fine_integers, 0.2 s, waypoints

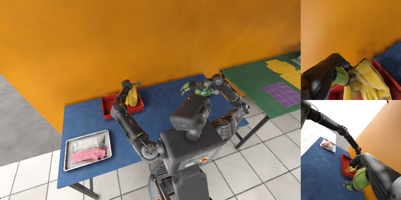R 360 -169 1156, 14 41 -90, 29 85 44, 52, tips 15 13 125, 21 81 125, 4 80 125, -13 81 122, -27 83 109. L 758 197 987, 25 0 -97, -97 3 -25, 0, tips 16 -36 124, 22 -49 125, 6 -47 126, -12 -47 122, -28 -49 109. Base. Camera -243 296 1909, 64 -20 -74, -31 -95 -2
35988,-16873,115577,4932,29539,6786,5223,1484,1331,12451,2113,8064,12545,406,8045,12497,-1299,8104,12165,-2714,8301,10873,75839,19731,98661,-20552,21145,-2568,0,1607,-3566,12448,2206,-4930,12533,565,-4729,12586,-1216,-4686,12177,-2780,-4874,10914,0,0,0

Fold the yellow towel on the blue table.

35907,-16868,117276,4937,29534,6796,5220,1460,1277,12462,2066,8122,12499,397,8031,12514,-1296,8109,12161,-2704,8307,10869,75781,19748,100349,-20554,21139,-2559,0,1944,-7081,10682,1806,-2832,11432,509,-3702,12011,-1215,-4677,12175,-2770,-4871,10914,13,-18,5
